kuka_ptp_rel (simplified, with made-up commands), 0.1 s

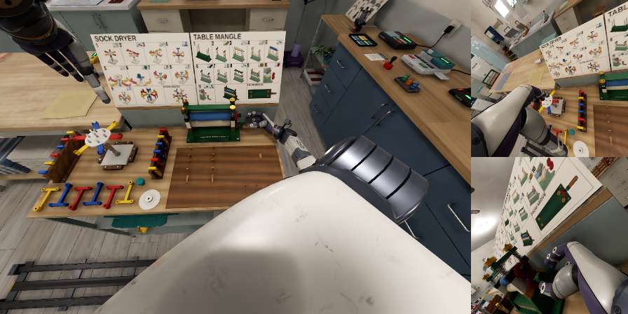R joints 4 30 19 51 138 -56 -34, 539 -480 95, 59 80 -2, 80 -59 11, 34, tips 15 22 124, 24 71 125, 6 72 125, -10 40 66, -22 39 59. L joints 105 18 -78 94 70 -96 73, 563 -5 477, 0 0 -100, -100 0 0, 96, tips 15 12 123, 21 -106 124, 4 -106 125, -13 -107 122, -28 -104 102. Torso joints 819. Base. Head -39 57. Camera 105 -43 691, 42 -34 -84, -63 -78 0

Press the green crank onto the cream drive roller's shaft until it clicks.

R: PTP_REL {A1 -0.35, A2 -0.55, A3 0.42, A4 0.79, A5 0.65, A6 1.72, A7 -0.50}
R: GRIP(25.3)
R: SET_thumb({thumb_x -0.1, thumb_y 2.5, thumb_z 0.0})
R: SET_index({index_x 0.0, index_y -2.5, index_z 0.0})
R: SET_middle({middle_x 0.0, middle_y -2.5, middle_z 0.0})
L: PTP_REL {A1 -0.02, A2 0.06, A3 0.00, A4 0.04, A5 0.00, A6 0.02, A7 -0.01}
